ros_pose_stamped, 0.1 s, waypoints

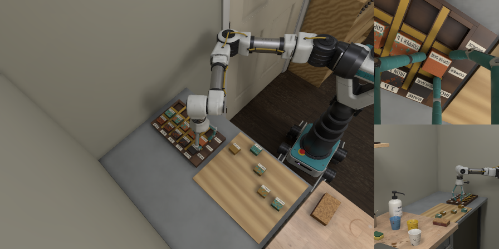R 572 -457 38, 1 2 -100, 18 98 2, 48, tips 0 -28 198, 27 15 199, -28 17 199. Base. Camera 965 -90 1145, -33 -37 -87, -61 79 -11
pose: {position: {x: 0.5724, y: -0.4569, z: 0.0380}, orientation: {x: 0.088, y: 0.996, z: 0.010, w: 0.003}}
gripper: {position: 0.0481}
thumb: {thumb_x: 0.0000, thumb_y: -0.0277, thumb_z: 0.1981}
index: {index_x: 0.0273, index_y: 0.0154, index_z: 0.1990}
middle: {middle_x: -0.0277, middle_y: 0.0166, middle_z: 0.1988}
base: {forward: 0.0000, left: 0.0000, turn_left: 0.000}

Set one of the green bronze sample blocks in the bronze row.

pose: {position: {x: 0.5693, y: -0.4462, z: 0.0556}, orientation: {x: 0.088, y: 0.996, z: 0.010, w: 0.003}}
gripper: {position: 0.0483}
thumb: {thumb_x: 0.0000, thumb_y: -0.0292, thumb_z: 0.1981}
index: {index_x: 0.0274, index_y: 0.0156, index_z: 0.1989}
middle: {middle_x: -0.0281, middle_y: 0.0168, middle_z: 0.1988}
base: {forward: -0.0004, left: 0.0003, turn_left: 0.000}
